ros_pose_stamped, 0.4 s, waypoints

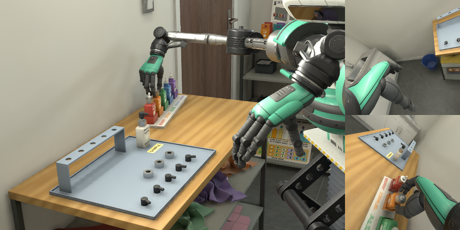R 469 -607 110, -1 0 -100, 58 81 -1, 37, tips 15 20 124, 23 73 126, 7 73 125, -10 40 66, -22 39 60. L 370 363 274, 0 0 -100, -100 0 0, 96, tips 15 12 123, 21 -106 124, 4 -106 125, -13 -107 122, -28 -104 102. Base. Camera 653 1094 636, -14 -93 -34, -99 16 -3
right_pose: {position: {x: 0.4686, y: -0.6069, z: 0.1103}, orientation: {x: -0.307, y: -0.952, z: 0.003, w: 0.004}}
right_gripper: {position: 0.0375}
right_thumb: {thumb_x: 0.0151, thumb_y: 0.0205, thumb_z: 0.1244}
right_index: {index_x: 0.0233, index_y: 0.0732, index_z: 0.1255}
right_middle: {middle_x: 0.0066, middle_y: 0.0727, middle_z: 0.1252}
right_ring: {ring_x: -0.0101, ring_y: 0.0403, ring_z: 0.0659}
right_little: {little_x: -0.0216, little_y: 0.0391, little_z: 0.0596}
left_pose: {position: {x: 0.3702, y: 0.3634, z: 0.2745}, orientation: {x: 0.707, y: -0.707, z: 0.000, w: 0.000}}
left_gripper: {position: 0.0960}
left_thumb: {thumb_x: 0.0150, thumb_y: 0.0120, thumb_z: 0.1231}
left_index: {index_x: 0.0211, index_y: -0.1057, index_z: 0.1242}
left_middle: {middle_x: 0.0040, middle_y: -0.1062, middle_z: 0.1253}
left_ring: {ring_x: -0.0126, ring_y: -0.1069, ring_z: 0.1215}
left_little: {little_x: -0.0281, little_y: -0.1044, little_z: 0.1022}
base: {forward: 0.0000, left: 0.0000, turn_left: 0.000}

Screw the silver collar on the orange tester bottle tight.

right_pose: {position: {x: 0.4677, y: -0.6079, z: 0.1099}, orientation: {x: -0.307, y: -0.952, z: 0.003, w: 0.004}}
right_gripper: {position: 0.0254}
right_thumb: {thumb_x: 0.0152, thumb_y: 0.0270, thumb_z: 0.1244}
right_index: {index_x: 0.0233, index_y: 0.0660, index_z: 0.1255}
right_middle: {middle_x: 0.0066, middle_y: 0.0655, middle_z: 0.1252}
right_ring: {ring_x: -0.0103, ring_y: 0.0400, ring_z: 0.0660}
right_little: {little_x: -0.0217, little_y: 0.0393, little_z: 0.0591}
left_pose: {position: {x: 0.3702, y: 0.3635, z: 0.2744}, orientation: {x: 0.707, y: -0.707, z: 0.000, w: 0.001}}
base: {forward: 0.0000, left: 0.0001, turn_left: 0.000}
